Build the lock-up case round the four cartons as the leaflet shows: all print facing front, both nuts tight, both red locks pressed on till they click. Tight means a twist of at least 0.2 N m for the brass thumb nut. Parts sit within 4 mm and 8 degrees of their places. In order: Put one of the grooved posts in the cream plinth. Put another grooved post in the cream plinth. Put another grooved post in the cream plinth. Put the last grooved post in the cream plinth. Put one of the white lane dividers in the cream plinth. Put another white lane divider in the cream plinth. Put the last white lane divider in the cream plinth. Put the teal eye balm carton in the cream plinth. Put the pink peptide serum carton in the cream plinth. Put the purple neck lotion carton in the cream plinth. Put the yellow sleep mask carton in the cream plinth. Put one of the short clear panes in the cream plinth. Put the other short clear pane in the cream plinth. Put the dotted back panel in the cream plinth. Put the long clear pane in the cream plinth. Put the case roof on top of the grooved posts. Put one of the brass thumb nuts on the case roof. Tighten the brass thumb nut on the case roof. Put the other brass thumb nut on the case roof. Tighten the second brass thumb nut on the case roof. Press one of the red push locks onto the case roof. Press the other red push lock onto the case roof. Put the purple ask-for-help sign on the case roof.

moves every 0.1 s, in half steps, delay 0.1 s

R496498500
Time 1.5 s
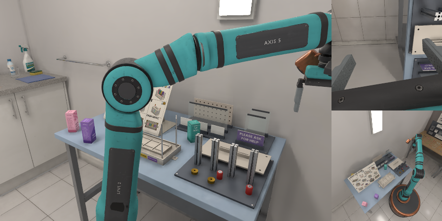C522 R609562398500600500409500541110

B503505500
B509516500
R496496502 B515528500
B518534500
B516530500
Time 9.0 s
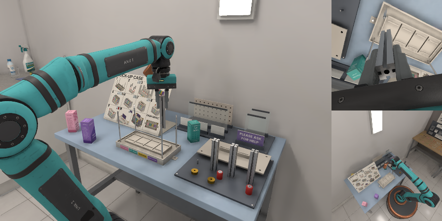C522 R491578464502600500401502487022

R378438556500436504500
R378442556500436504500
R376444555500436504500
R378446554502438502500
R382452552500440502500
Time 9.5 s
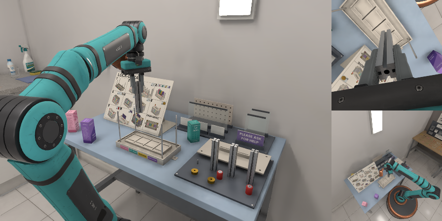C522 R468567475501600500415501448022

R392458549500446502500
R407468542500452502500
R425478535500462502500
R446490524500472502500
R465498516500482502500
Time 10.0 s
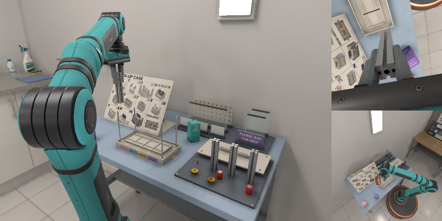C522 R449559484501600500438501421022

R481502507
R492500501
hold
hold
R498516498
R498534498
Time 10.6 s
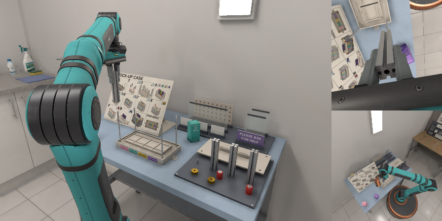C522 R445560486500600500443500418022

R496550498
R496552500
R498544500
R498532500
R500520498
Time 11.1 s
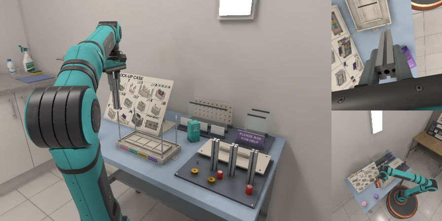C522 R445570486500600500443500418022

R500514498
R500508498
R498504498
R498500498
hold
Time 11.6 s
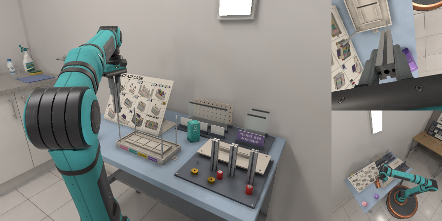C522 R445572486501600500443500418022

hold
R498512498
R498532498
R498562498
R498584498
R498602498
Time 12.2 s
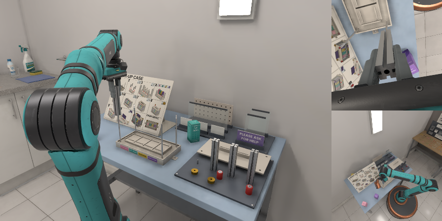C522 R445577486501600500443500418022

R498610498
R498610498
R498604498
R498588498
R498570500
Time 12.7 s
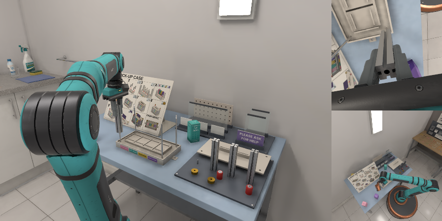C522 R445602486500600500443500418022

R498550500
R498534500
R498518498
hold
hold
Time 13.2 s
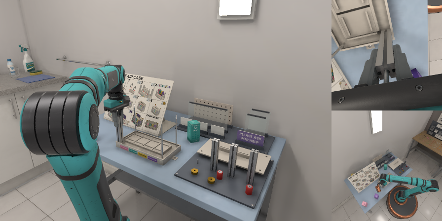C522 R445611486500600500443500418022

R498500500500500500514
hold
hold
hold
R500494498
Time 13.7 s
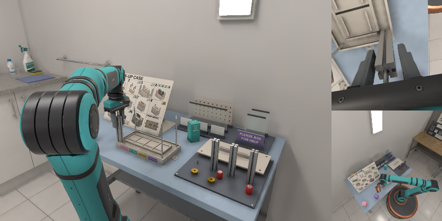C522 R445611486500600500443500418036

R500480498
R500462498
R498440498
R500428498
R502430496
